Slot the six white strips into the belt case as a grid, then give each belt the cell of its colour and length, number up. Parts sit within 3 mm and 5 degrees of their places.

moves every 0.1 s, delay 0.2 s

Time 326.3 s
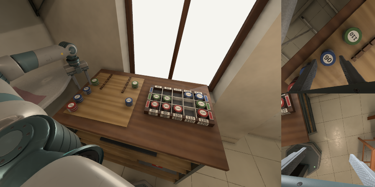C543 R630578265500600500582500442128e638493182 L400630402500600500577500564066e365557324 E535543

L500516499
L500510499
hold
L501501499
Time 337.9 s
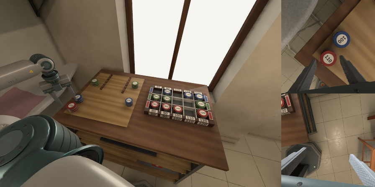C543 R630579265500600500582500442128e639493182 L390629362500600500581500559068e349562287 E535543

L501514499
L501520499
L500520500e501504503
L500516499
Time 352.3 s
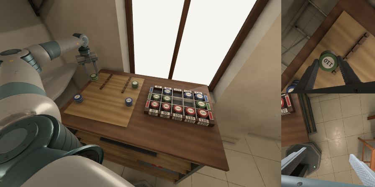C543 R630578265500600500582500442128e638493182 L413624426500600500581500558055e383554346 E535543

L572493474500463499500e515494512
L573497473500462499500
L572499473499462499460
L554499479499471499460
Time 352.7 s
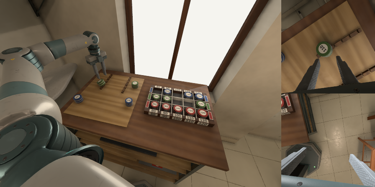C543 R630579265500600500582500442128e638493182 L434621418499600501554500584045e386553349 E535543

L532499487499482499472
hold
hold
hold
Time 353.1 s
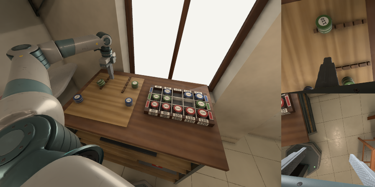C543 R630578265500600500582500442128e638492182 L450620412500600500526500597000e390552352 E535543

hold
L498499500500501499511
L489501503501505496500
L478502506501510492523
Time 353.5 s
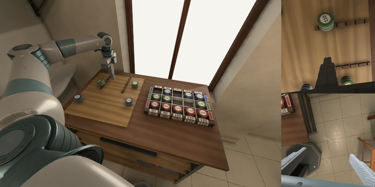C543 R630578265500600500582500442128e638492182 L451621412500600500525500597000e390553352 E535543

L469504509501515488500
L465504510501517487511
L464505512501518486500
L464505511501517486512
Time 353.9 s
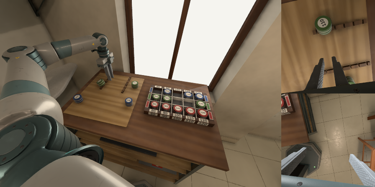C543 R630578265500600500582500442128e638492182 L444622414509600500535497594034e384554347 E535543

L464505511501517486500
L464504511502517486511
L463503510502518487500
L464503510502518487511
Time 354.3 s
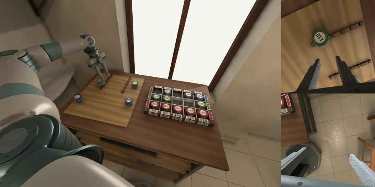C543 R630578265500600500582500442128e638493182 L433624418524597497552490585057e380555343 E535543

L464503510502518487500
L466503510502517487500
L475502507501512491500
L486501503501507495500
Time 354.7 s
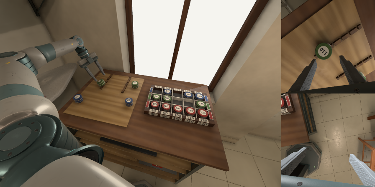C543 R630578265500600500582500442128e638493182 L421625422537593492565480573068e381557344 E535543

hold
hold
hold
hold
